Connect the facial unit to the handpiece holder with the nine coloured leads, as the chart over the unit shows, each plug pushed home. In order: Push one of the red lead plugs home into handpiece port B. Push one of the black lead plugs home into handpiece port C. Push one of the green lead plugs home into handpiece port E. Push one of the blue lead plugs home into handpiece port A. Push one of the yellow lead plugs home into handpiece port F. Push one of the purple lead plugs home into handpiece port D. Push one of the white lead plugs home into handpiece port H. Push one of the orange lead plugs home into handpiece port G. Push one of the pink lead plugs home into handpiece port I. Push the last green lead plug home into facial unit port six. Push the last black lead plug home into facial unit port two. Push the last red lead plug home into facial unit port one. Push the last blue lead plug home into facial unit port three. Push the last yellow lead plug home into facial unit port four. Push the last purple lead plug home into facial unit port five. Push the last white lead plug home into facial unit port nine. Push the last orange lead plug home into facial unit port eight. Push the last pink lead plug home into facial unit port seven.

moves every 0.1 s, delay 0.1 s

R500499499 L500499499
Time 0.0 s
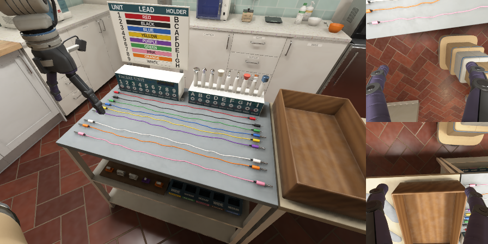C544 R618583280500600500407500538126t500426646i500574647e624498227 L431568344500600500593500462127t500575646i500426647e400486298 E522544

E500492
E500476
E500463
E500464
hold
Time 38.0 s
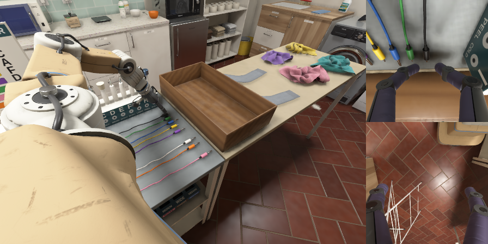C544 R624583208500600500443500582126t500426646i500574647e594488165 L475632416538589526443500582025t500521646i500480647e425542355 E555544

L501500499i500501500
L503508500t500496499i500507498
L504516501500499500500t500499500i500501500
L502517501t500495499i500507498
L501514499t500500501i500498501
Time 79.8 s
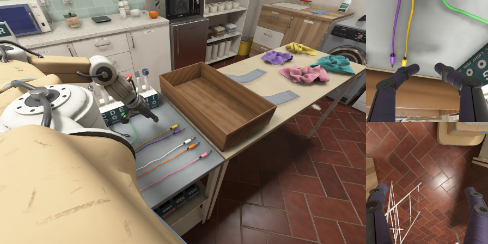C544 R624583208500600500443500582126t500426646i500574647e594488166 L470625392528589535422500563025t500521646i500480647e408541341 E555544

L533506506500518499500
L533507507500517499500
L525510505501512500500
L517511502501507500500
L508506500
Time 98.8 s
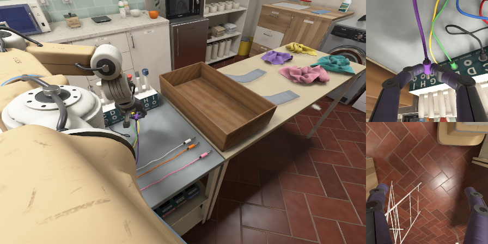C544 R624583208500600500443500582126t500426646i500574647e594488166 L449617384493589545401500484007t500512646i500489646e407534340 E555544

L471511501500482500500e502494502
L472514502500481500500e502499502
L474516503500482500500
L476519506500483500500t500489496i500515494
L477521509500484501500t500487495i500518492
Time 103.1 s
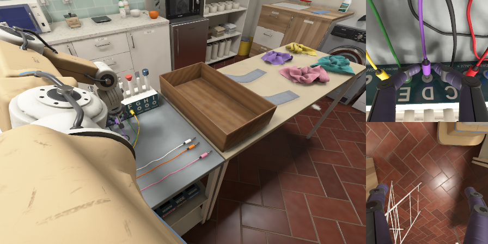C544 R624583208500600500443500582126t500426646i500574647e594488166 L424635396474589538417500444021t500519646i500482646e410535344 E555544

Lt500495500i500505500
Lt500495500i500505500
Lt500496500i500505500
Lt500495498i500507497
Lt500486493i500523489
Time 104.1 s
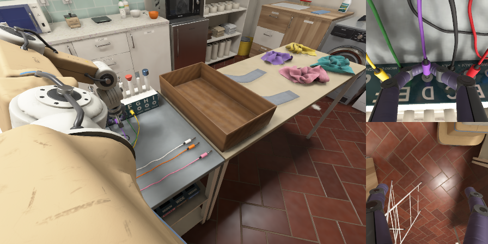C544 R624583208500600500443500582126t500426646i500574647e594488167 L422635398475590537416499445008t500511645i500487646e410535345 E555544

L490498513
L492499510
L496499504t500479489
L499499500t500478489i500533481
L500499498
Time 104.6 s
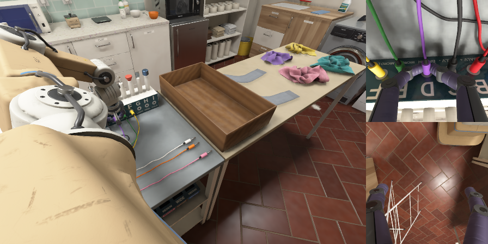C544 R624583208500600500443500582126t500426646i500574647e594488166 L421635401475589537416499445008t500511645i500487646e411535345 E555544

L501498497
hold
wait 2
Lt500489495i500518492
Lt500500499i500501500
Lt500502500i500498500
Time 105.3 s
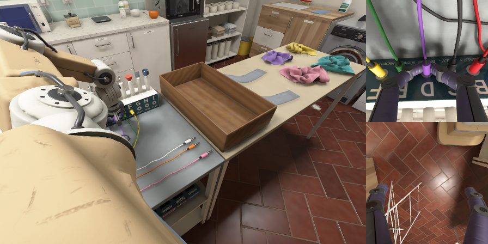C544 R624583208500600500443500582126t500426646i500574647e594488166 L421635400475589538416500445009t500512645i500487646e411535344 E555544

Lt500503500i500496500
L500499499
hold
L500496499t500505500i500497500
L502485497i500497500
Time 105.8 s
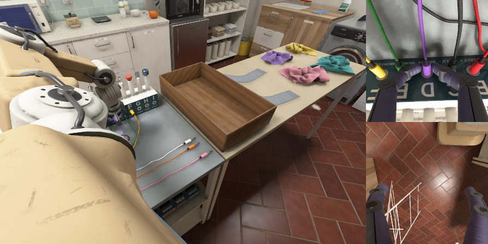C544 R624583208500600500443500582126t500426646i500574647e594488166 L422634400475589537416499445017t500516645i500483646e411535344 E555544

L506475495501501499500t500504500
L514475490500507500500i500498500e491497490
L523480487500513500500
L529486486500517500500t500501500
L530491486500518500500
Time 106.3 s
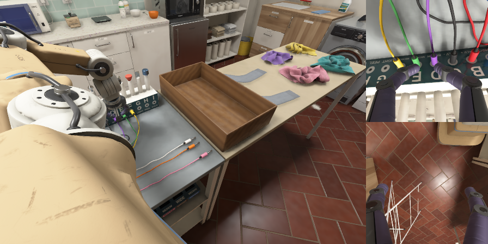C544 R624583208500600500443500582126t500426646i500574647e594488166 L431624395482589542408500460024t500520645i500480646e406532339 E555544

L530494487500518500500
L531496487500518500500
L532497487500519500500
L532498488500519499500
L531499488500518499500
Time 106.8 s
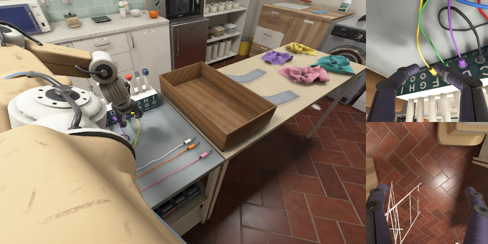C544 R624583208500600500443500582126t500426646i500574647e594488166 L449622389497589546400500494025t500521645i500480646e407532340 E555544

L531499488500518500500
L531499488500518500500
L532500488499519499500
L532500489499518499500
L531500489500518500500
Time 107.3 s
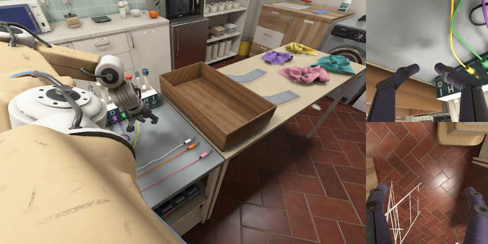C544 R624583208500600500443500582126t500426646i500574647e594488166 L467623383513589543404500528025t500521645i500480646e410533343 E555544

L532501490500518500500
L532501490500518499500
L531502490500518499500
L531503490500518500500
L532504490500519500500
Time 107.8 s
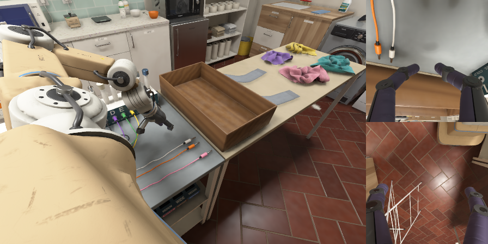C544 R624583208500600500443500582126t500426646i500574647e594488166 L485625378527589536420500559025t500521645i500480646e417537349 E555544

L531504490500518499500
L530506490500518499500
L529508491500517500500
L523511493500512500500
L515511495500507499500
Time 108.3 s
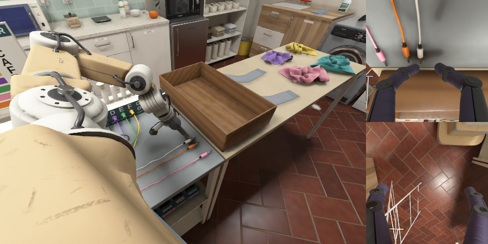C544 R624583208500600500443500582126t500426646i500574647e593488166 L501630373537589526442500581025t500521645i500480646e426542355 E555544

L507507496
hold
hold
hold
L501508501501500501500
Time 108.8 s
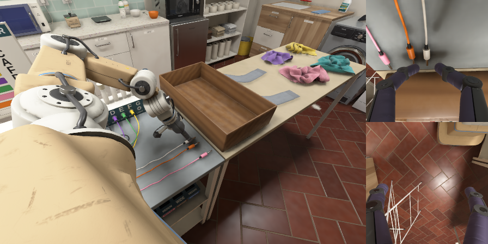C544 R624583208500600500443500582126t500426646i500574647e593488166 L503632372538589525444501583025t500521645i500480646e427543356 E555544

L503518503t500496499i500507498
L502519501t500498500i500502500
L500515500t500495498i500509497
L499511499t500502501i500498501
L499508498t500496499i500507498
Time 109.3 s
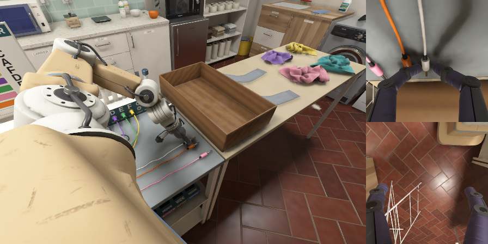C544 R624583208500600500443500582126t500426646i500574647e593488166 L504641373537589525444500583015t500517644i500486645e431547358 E555544

Lt500502502i500496502
hold
L500500499
Lt500503501i500496501
hold
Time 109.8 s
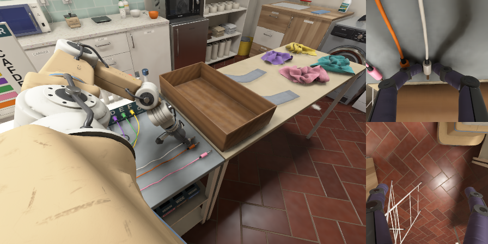C544 R624583208500600500443500582126t500426646i500574647e593488166 L504642374537589526444499583017t500517645i500484646e431547358 E555544

L500501499i500496501
Lt500504502
Li500495502
hold
Lt500505502
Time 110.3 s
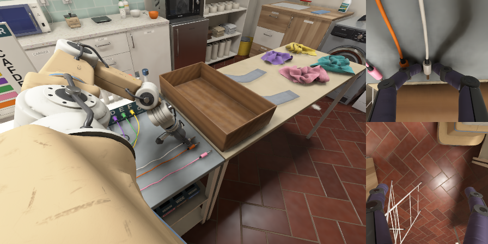C544 R624583208500600500443500582126t500426646i500574647e593488166 L504642374537589526444499583019t500518646i500483646e431547358 E555544

Li500495502
Lt500502501i500497501
Lt500496501i500504501
Lt500495500i500504500
Lt500495500i500505500
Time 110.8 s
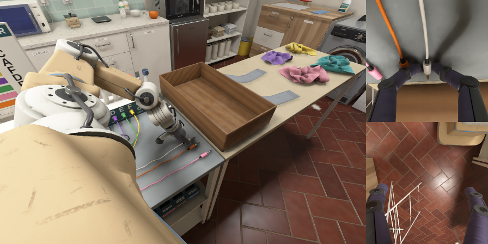C544 R624583208500600500443500582126t500426646i500574647e594488166 L504642374537589526444499583016t500516647i500484647e431547358 E555544

Lt500494500i500506500
Lt500494500i500505500
Lt500499499i500501499
Lt500491495i500513494
Lt500483491i500524487
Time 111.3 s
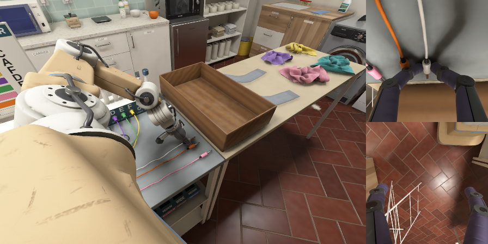C544 R624583208500600500443500582126t500426646i500574647e593488166 L504642374537589526444499583010t500513646i500487646e431547358 E555544

Lt500478489i500530483
Li500529484
L499496498499499500500t500480490i500528485
L499489498499497500500
L499482500500492500500t500483492i500524488
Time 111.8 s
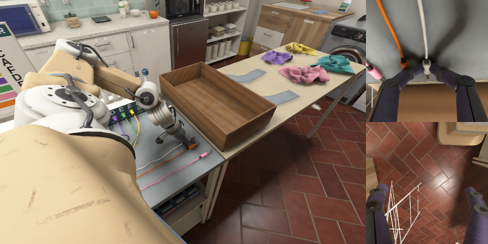C544 R624583208500600500443500582126t500426646i500574647e593488166 L504640374537589526442500582007t500511645i500489645e431546358 E555544

L496477501500486500500t500490496i500515494
L493477505500483500500t500491496i500514494
L489480508501482500500t500488495i500517492
L486483511501481500500t500486493i500520490
L485486513500482500500t500484492i500523488
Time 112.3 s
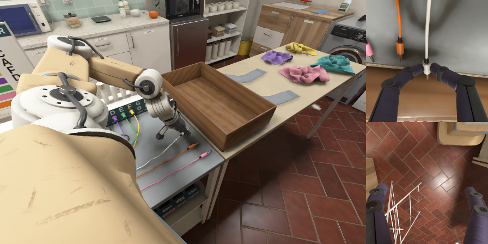C544 R624583208500600500443500582126t500426646i500574647e593488166 L499630377528589537420500560007t500512645i500488646e430544357 E555544

L483489514500482500500t500482491i500526486
L482492514500482501500t500484493i500523489
L483493514500482501500t500490496i500514494
L483494515500481500500t500488495i500517492
L482496515500481500500t500490496i500514494
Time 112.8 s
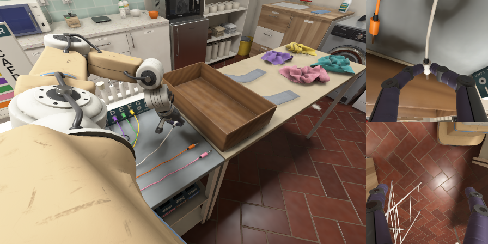C544 R624583208500600500443500582126t500426646i500574647e593488166 L489626386514589543404500529007t500512646i500488646e430543357 E555544

L482497515500482501500t500491496i500512495
L483497515501482501500t500490496i500514494
L483498516501482500500e508498504
L482499516500482500500t500491496i500513495
L483500516500482501500t500490495i500514494
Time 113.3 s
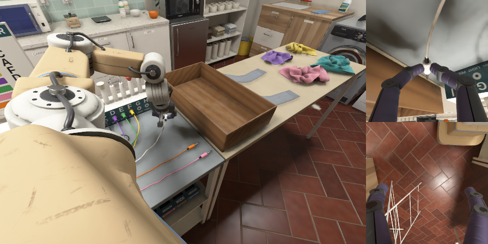C544 R624583208500600500443500582126t500426646i500574647e593488166 L479626396498589545400500495008t500512646i500488646e432542358 E555544

L483502515501482501500t500491496i500513495
L483502516501482500500
L483503516500482500500
L484504516500482500500
L485506516501482500500
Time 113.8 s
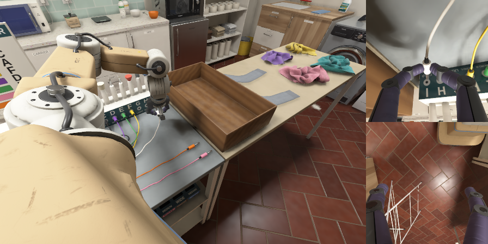C544 R624583208500600500443500582126t500426646i500574647e593488166 L470628405483589541408500461008t500512645i500488646e437544360 E555544

L485507516501482501500t500489495i500516493
L486508516500487501500t500487494i500519491
L487509517500494500500t500485493i500522489
L490506512t500483492i500524487
L495501504t500481490i500527485
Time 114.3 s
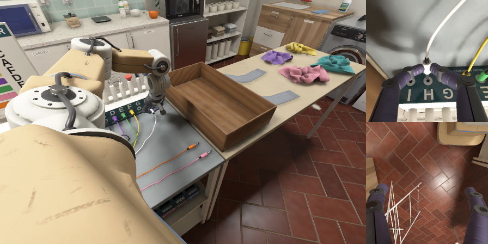C544 R624583208500600500443500582126t500426646i500574647e593488165 L463633414475589537417499444007t500512645i500489646e441546361 E555544

Lt500483492i500524488
L500498499501500500500t500489495i500515493
Lt500491497i500512495
Li500513495
L499499500t500487494i500518492
